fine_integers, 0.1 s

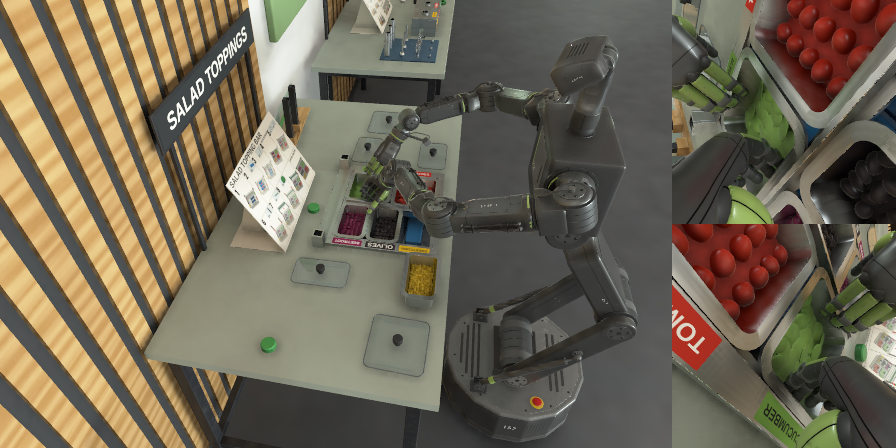R 596 -322 858, 51 -28 -82, 15 96 -24, 80, tips 15 0 124, 22 94 126, 5 94 125, -12 95 122, -28 96 107. L 590 -101 862, 50 31 -81, -16 95 27, 80, tips 15 1 125, 21 -94 125, 4 -94 125, -13 -95 121, -27 -94 107. Base. Camera 353 1199 2019, 20 -70 -68, -97 -22 -5
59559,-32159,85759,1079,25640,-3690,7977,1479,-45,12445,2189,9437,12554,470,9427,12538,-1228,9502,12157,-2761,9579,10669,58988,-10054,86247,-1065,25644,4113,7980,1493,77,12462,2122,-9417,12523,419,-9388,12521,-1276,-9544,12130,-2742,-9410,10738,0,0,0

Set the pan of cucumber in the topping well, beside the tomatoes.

59818,-33337,85541,1301,25331,-3874,6406,1472,-55,12442,2015,7458,12589,450,8524,12595,-1226,9519,12156,-2770,9617,10657,59350,-8976,85791,-1256,25334,4387,6478,1499,89,12460,2018,-7511,12623,395,-8309,12430,-1279,-9527,12132,-2796,-9560,10627,-2,8,5
